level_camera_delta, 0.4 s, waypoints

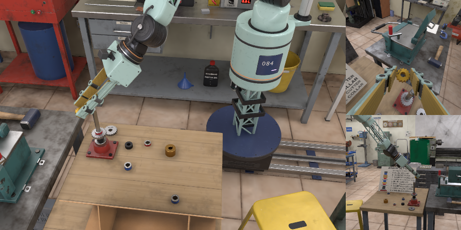R -302 719 824, -68 70 -22, -32 0 95, 44. Base. Camera 994, 0 68 74, 100 0 0

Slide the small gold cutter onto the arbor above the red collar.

R511485521501495496490 B500500500
